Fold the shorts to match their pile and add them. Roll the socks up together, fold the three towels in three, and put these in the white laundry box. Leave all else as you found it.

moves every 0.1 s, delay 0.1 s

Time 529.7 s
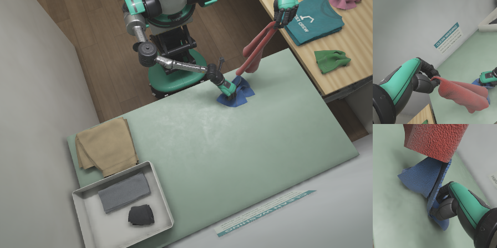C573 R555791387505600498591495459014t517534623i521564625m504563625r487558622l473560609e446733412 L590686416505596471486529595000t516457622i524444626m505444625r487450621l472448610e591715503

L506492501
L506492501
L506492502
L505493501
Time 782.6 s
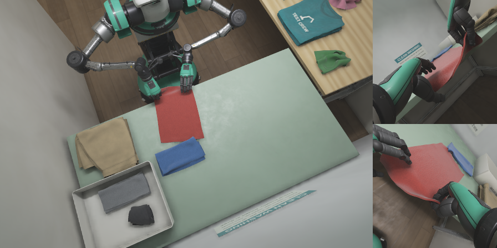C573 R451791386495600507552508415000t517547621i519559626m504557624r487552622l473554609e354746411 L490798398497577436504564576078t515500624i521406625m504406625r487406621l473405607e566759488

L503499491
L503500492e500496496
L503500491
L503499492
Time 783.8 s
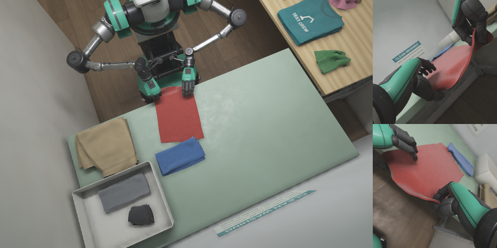C573 R451791386495600507552508415000t517547621i519559626m504557624r487552622l473554609e354746411 L492796391497579438503562578064t515489625i521412626m504410625r487412621l473411609e566756485

L500497501504500500500t500502500i500498500m500501500r500503500
L500497501504500499500t500492500i500503500m500501500r500503500l500502500
L501497501504500499500t500500499i500501500m500502500r500502500l500502500
L501496501504500500500t500498500i500503500m500505500r500504500l500504500
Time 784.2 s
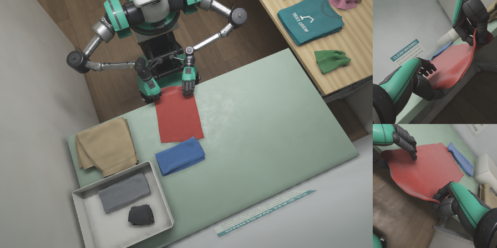C573 R451791386495600507552508415000t517547621i519559626m504557624r487552622l473554609e354747411 L493795392498582442504558582059t515487625i521413626m504413625r487415621l473413609e566754485

L501496501504500500500i500503500m500505500
L501497501505500500500t500496500m500505500r500505500l500504500
L501497502504500500500i500503500m500505500r500503500
L501497502503500500500t500496500i500504500m500505500r500504500l500504500
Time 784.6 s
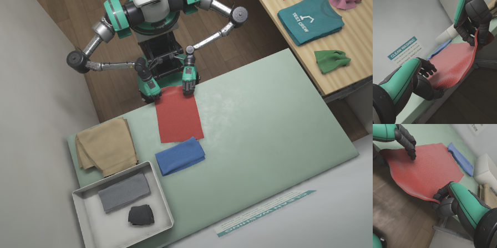C573 R451791386495600507552508415000t517547621i519559626m504557624r487552622l473554609e354747411 L493794392498585448504552585053t515486625i521416626m504419625r487420621l473418609e567752484

L501498502503500499500t500497500m500504500
L501498502504500499500t500496500i500504500m500504500r500504500l500504500
L500498502504500500500i500505500m500503500
L501497502504500500500t500496500i500506500m500504500r500504500l500504500e501491499
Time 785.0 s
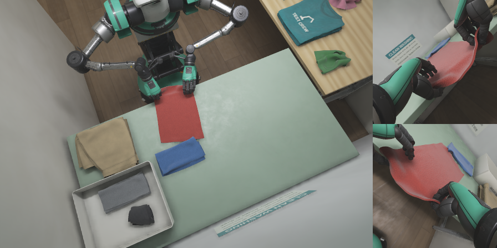C573 R451791386495600507552508415000t517547621i519559626m504557624r487552622l473554609e354747411 L493794393498588452504548588044t515482625i521421626m504424625r487424622l473423609e567750484

L501497502504500500500i500506500e501491498
L501497502504500499500t500493499i500504499m500502499r500505500l500505500
L501499502505500499500t500498500i500503500m500502500r500502500l500502500
L501497501505501500500t500496499i500504499m500502500r500505500l500505500
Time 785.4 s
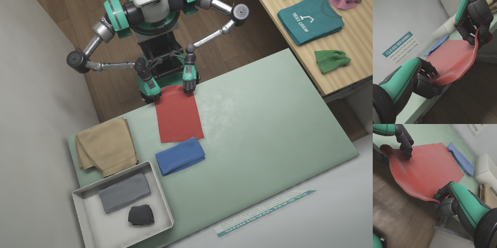C573 R451792386495600507552508415000t517547621i519559626m504557624r487552622l473554609e354747411 L494793394498590457504543590034t515477624i521428625m504428625r487429622l473427609e567747484

L501497501506500500500t501486497i500509498m500505499r500505500l500504500
L501497501506500500500t500497500i500504500m500504500r500504500
L501498501505500500500t500502500i500499500m500500501r500503500l500502500
L501498502503500499500t500496499i500502500m500502500r500503500l500503500
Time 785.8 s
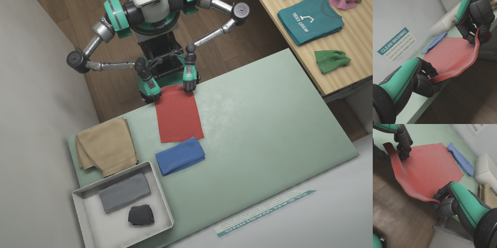C573 R451791386495600507552508415000t517547621i519559626m504557624r487552622l473554609e354747411 L494792395498593464504536593021t516470623i521434625m504432625r487434621l473431609e567744483

L501498502502500499500t499501501i500501501m500502500r500502500l500502500
L501498502503500500500t499499501i500502501m500505500r500503500l500503500
L501499501503500500500t499500501i500503500m500505500
L501499502503500500500t501495499i500504499m500502499r500503500l500504500
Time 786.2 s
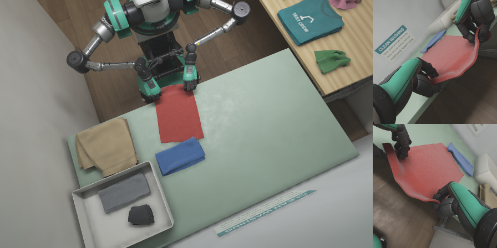C573 R451791386495600507552508415000t517547621i519559626m504557624r487552622l473554609e354747411 L495792396499595468504532595020t515471624i521435626m504435625r487437622l473435609e567743483

L501498502504500500500t502483495i500509497m500504498r500503500l500504500
L501498501505500500500t500498500i500504500m500504500r500504500
L501499501t499501502m500503501r500505500l500504500
L501499501t499504503i500500502m500503501r500505500l500504500
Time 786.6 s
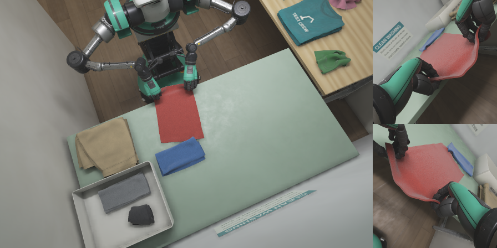C573 R451791386495600507552508415000t517547621i519559626m504557624r487552622l473554609e354747411 L495791396498596473504527596004t516460622i521442624m504440624r487440622l473439609e567741482

L502499501t500499501i500503500m500504500r500505500l500504500
L501498502t500495500i500505500m500505500r500505500l500505500
L501499502t500495500i500505500m500505500r500505500l500505500
L501499501501500499500t500495500i500504500m500505500r500505500l500505500
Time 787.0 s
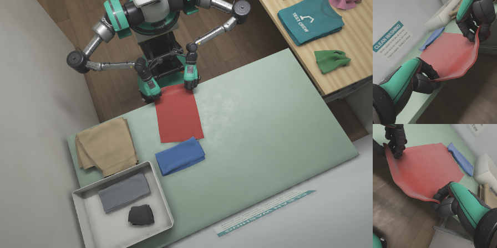C573 R451791386495600507552508415000t517547621i519559626m504557624r487552622l473554609e354747411 L496791397498597474504526596003t515462625i521444625m504445625r487448622l472445609e568741483

Lt500494500i500506500m500505500r500505500l500505500
Lt500492499i500506499m500506499l500504500
Lt500496499i500508498m500507499
Lt501482494i499510496m501506497
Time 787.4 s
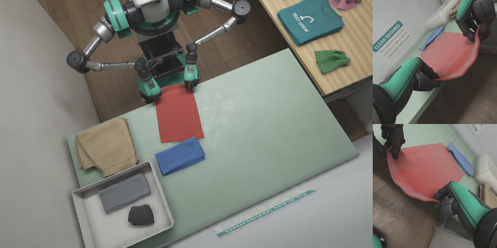C573 R451791386495600507552508415000t517547621i519559626m504557624r487552622l473554609e354747411 L496791397499597475504525597001t515463626i521448626m504447627r487453622l472450609e568741483

Lt503467487i498516494m501509495
Lt505457479i497521490m501512493
hold
hold
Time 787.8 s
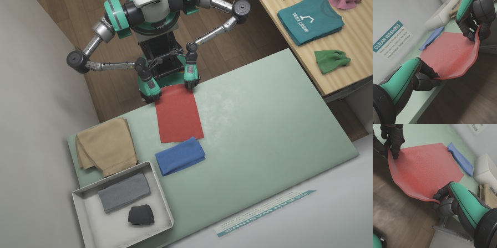C573 R451791386495600507552508415000t517547621i519559626m504557624r487552622l473554609e354747411 L496791397499597475504525597000t516460626i522448626m503448627r487453622l472451609e568741483

hold
Li497523489
R500495500499500499500 L500495499502502500500
R500487500498500498500 L501488497506504499500e499485497
R499481500496500497500 L502482495509506499500e497479495
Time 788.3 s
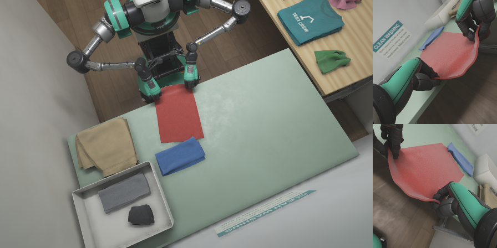C573 R451791386496600507552508415000t517547621i519559626m504557624r487552622l473554609e354746411 L496791397499597475505525597000t516459625i521447626m502451625r487453622l472451609e568740482

R499480500496500497500 L502479493510506499500
R499480500496500498500 L503479492511506499500
R499480499496500498500 L503480491511507498500
R499479496497500498500 L503479490509506499500
